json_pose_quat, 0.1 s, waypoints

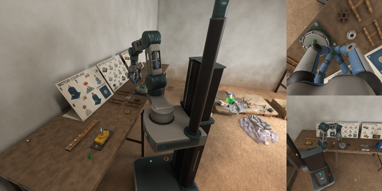R 165 -479 135, 0 1 -100, 91 -42 0, 10, tips 0 -14 156, 15 0 156, 0 15 156, -15 0 156. Base. Camera 288 644 617, -15 -86 -49, -98 18 -1
{"arm": {"position": [0.165, -0.479, 0.135], "rotation": [0.003, -0.841, -0.541, -0.002], "gripper": 0.010, "thumb": [0.000, -0.014, 0.156], "index": [0.015, 0.000, 0.156], "middle": [0.000, 0.015, 0.156], "ring": [-0.015, 0.000, 0.156]}, "base": [0.000, 0.000, 0.000]}

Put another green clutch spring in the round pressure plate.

{"arm": {"position": [0.106, -0.533, 0.137], "rotation": [0.000, -0.860, -0.509, 0.000], "gripper": 0.000, "thumb": [0.000, -0.007, 0.152], "index": [0.005, 0.000, 0.151], "middle": [0.000, 0.005, 0.152], "ring": [-0.005, 0.000, 0.151]}}
